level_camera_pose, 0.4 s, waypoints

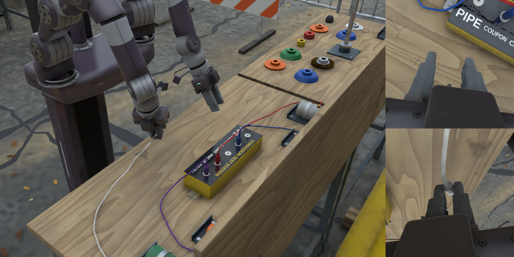R -110 741 964, 9 93 35, -97 0 26, 13. L 82 731 1111, 43 89 -16, -34 -1 -94, 37. Base. Camera 863, 0 60 80, 100 0 0
R472685491509593535403500526013 L520683528543589484466499406037 B500500500

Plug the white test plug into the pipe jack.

R490681503500600505400500493000 L536679560535594495487500401037
